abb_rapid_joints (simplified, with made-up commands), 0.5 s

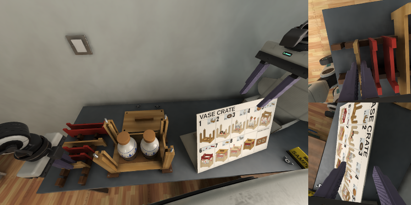R joints 147 82 -122 112 106 -110 -63, 341 -420 328, 0 0 -100, 100 6 0, 60. L joints 96 72 -118 126 -102 71 -42, 338 311 75, 0 0 -100, 99 -14 0, 7. Torso joints 390. Base. Head -12 46. Camera 149 -17 580, 68 -15 -72, -21 -98 0
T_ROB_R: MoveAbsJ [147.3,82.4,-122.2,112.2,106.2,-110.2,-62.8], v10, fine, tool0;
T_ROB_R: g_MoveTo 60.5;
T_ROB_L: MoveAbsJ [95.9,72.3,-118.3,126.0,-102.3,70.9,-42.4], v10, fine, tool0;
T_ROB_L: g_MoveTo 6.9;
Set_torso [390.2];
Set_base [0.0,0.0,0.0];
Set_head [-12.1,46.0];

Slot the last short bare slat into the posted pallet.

T_ROB_R: MoveAbsJ [147.5,82.2,-122.1,111.9,106.5,-110.4,-62.8], v10, fine, tool0;
T_ROB_L: MoveAbsJ [105.7,74.6,-117.3,129.0,-94.5,78.0,-42.0], v150, fine, tool0;
T_ROB_L: g_MoveTo 0.0;
Set_torso [387.7];
